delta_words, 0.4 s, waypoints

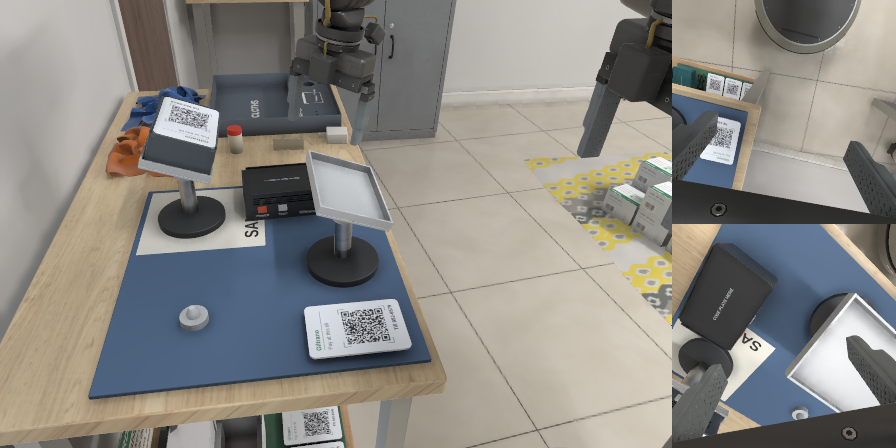R -12 335 716, -14 99 -2, 86 11 -49, 104. L 266 222 377, 0 100 0, 18 0 -98, 110. Base. Camera 546, 1 60 80, 100 -2 0

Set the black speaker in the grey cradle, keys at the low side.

R left 46 down 20 away 59 tipnear 1 cw 30 tipright 7 open 6 L down 1 B500500500
